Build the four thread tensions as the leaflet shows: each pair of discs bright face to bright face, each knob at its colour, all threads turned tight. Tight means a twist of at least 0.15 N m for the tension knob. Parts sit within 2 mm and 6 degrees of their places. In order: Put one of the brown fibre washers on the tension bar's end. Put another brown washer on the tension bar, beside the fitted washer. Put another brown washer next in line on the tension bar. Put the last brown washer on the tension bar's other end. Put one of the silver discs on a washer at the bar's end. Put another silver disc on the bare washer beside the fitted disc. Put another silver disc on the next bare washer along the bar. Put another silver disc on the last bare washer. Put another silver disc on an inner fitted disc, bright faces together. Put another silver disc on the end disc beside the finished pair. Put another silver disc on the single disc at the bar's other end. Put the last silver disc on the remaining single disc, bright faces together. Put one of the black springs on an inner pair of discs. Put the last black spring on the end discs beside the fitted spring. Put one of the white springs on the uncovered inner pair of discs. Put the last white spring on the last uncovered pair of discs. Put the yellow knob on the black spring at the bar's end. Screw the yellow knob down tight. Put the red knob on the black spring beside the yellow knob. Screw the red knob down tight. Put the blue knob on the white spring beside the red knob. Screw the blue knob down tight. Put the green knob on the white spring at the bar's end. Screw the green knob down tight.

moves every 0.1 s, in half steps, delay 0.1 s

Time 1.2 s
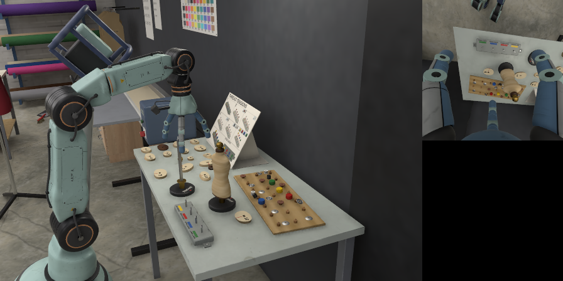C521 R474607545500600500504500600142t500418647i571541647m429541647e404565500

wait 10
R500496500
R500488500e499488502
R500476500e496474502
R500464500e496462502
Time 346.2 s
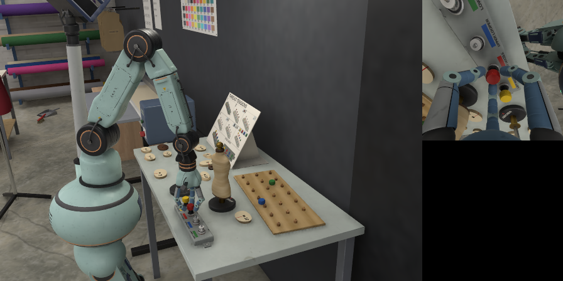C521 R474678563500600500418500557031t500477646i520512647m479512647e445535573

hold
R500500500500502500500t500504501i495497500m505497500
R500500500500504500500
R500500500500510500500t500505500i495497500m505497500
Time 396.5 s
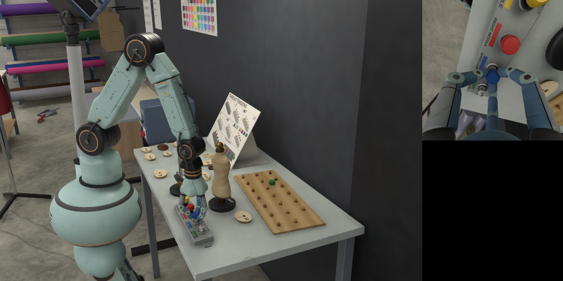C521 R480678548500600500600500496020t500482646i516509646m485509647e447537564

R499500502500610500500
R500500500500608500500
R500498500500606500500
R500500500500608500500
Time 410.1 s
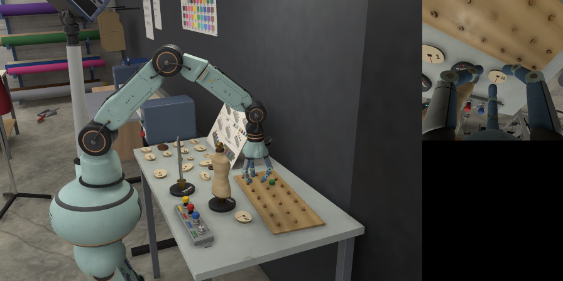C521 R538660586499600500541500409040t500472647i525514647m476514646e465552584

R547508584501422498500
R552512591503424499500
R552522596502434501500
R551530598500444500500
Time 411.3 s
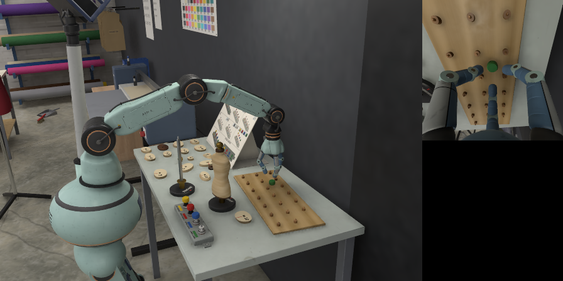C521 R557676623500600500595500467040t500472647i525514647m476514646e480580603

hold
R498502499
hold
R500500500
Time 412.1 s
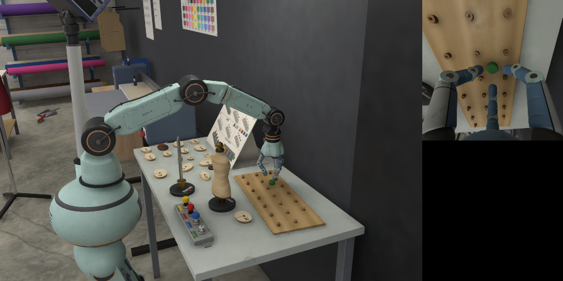C521 R557679623500600500594500467040t500472647i525514647m476514646e480582603

R499534497
R498528499
R500522500
R500514500
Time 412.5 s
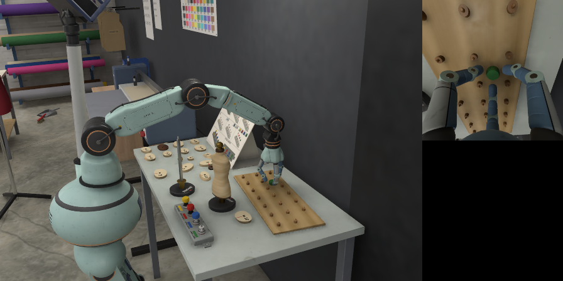C521 R557685622500600500594500467040t500472647i525514647m476514646e481585603

R500508500
R500504500
hold
hold
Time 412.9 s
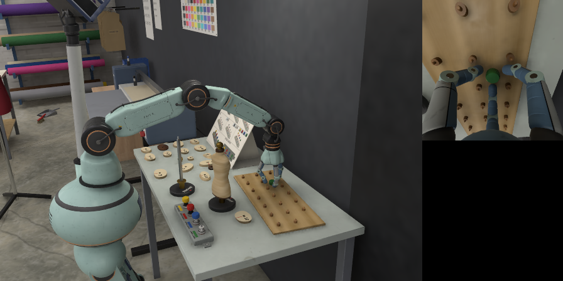C521 R557686622500600500594500467040t500472647i525514647m476514646e481586603

hold
Rt500505500i495497500m504498500
hold
Rt500506500i495497500m504498500
Rt500505500i495497500m504497500
Rt500505500i495497500m504497500
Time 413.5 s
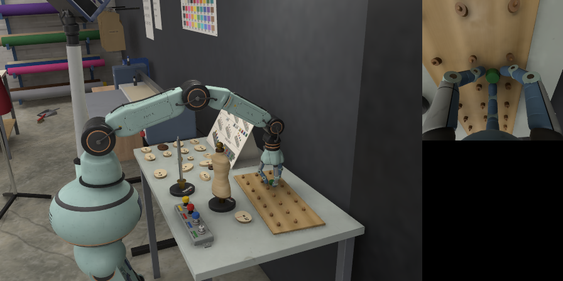C521 R557686622500600500594500467030t500478647i520511647m479512646e481586603

Rt500505500i495497500m504497500
Ri499499500m504498500
Rt500502499i497498499m501499500
R500500500t500508496i490494494m509495495
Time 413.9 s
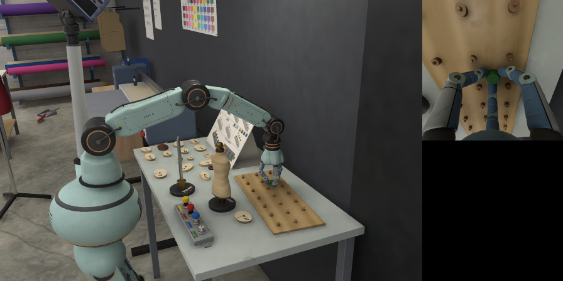C521 R557686622500600500594500467023t500482647i517510648m482510647e481585603

Rt500513493i482489490m515491491
Rt500515493i481489489m517490490
Rt500511495i485491492m513492493
Rt500511495
hold
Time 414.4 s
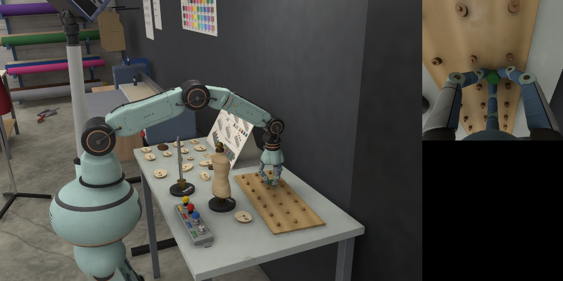C521 R557686622500600500594500467021t500483646i516509647m484509646e481586603

hold
R500490500
R500480500
R499472497
R498466492500498500500
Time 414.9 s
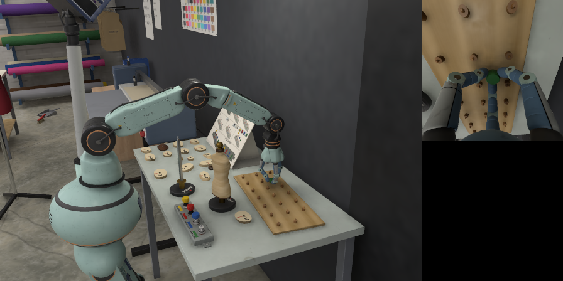C521 R557682622500600500594500467021t500483646i516509647m484509646e481583603

R493458475500492500500
R486458455500486500500
R483456437500472500500
R481460427499458502500
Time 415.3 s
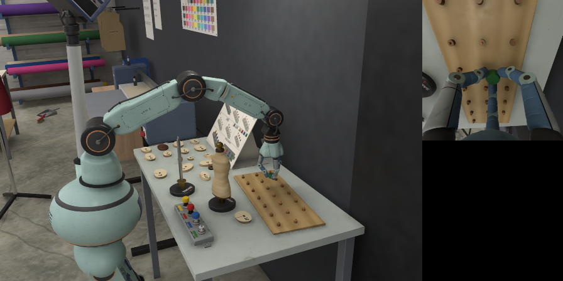C521 R554673613501600500598499479021t500483646i516509647m484509646e478573598

R482468435499444502500t500512494i484490491m514492492
R487480446499432502500t500514494i482489490m516491491
R490488460499426502500t500515492i480488488m518490489
R491492467499422502500t500516492i479487487m519489489
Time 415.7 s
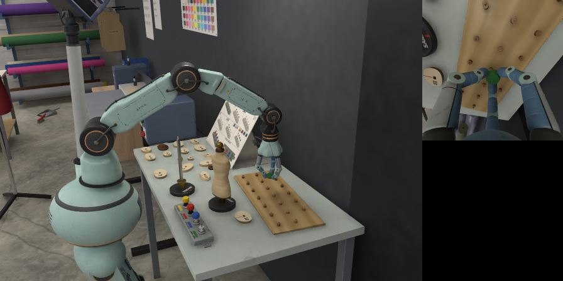C521 R551668600500600500594500534020t500483646i516509647m484510646e475566592

R491494472500424500500
R491496472500422500500
R491494467499422502500
R490492460499422502500
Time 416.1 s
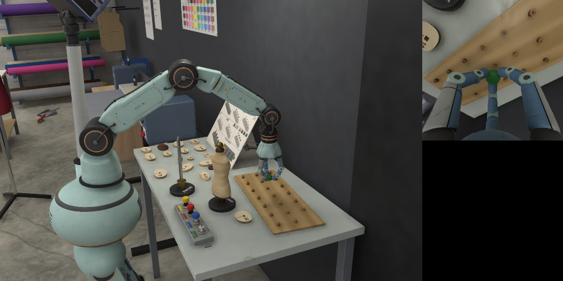C521 R549667593500600500559500581020t500483646i516509647m484510646e473563588

R486492451499422502500
R482492442500422500500
R473492430500422500500
R461492423499424502500
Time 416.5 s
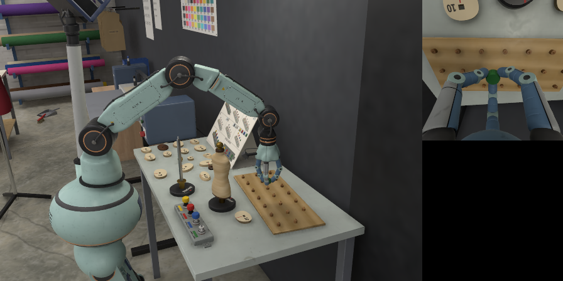C521 R545665582500600500512500599020t500483646i516509647m484510646e471559582

R449494420499432502500
R436498418500442500500
R423500420500452500500
R414502421499458502500
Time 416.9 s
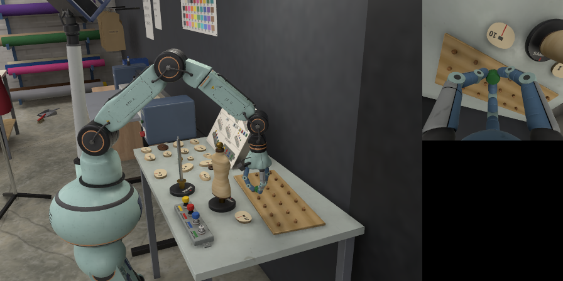C521 R532665564501600500467500595020t500483646i516509647m484510646e463550574

R403506424499464502500
R394508424499468502500
R389508428499474502500
R392510434499480502500
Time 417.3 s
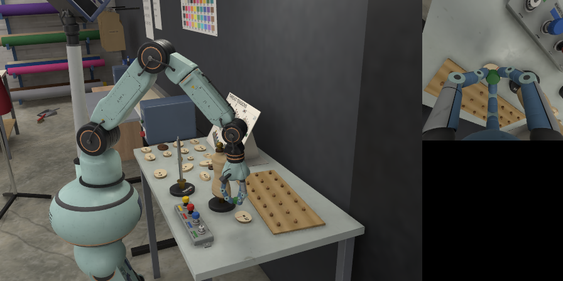C521 R510666547501600500446500584020t500483646i516509647m484510646e453542566

R403512445499484502500
R413514455499488502500
R430516465499492502500
R444516473499494502500
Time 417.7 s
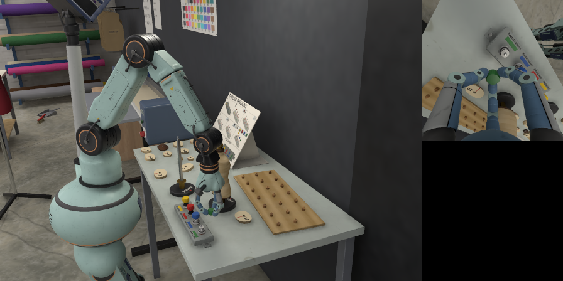C521 R491670536500600500438500578020t500483646i516509647m484510646e446537561

R462518481t500513494i482490490m515490492
R480518491t500511495i485491492m512492494
R493514496
R498508499m513492493
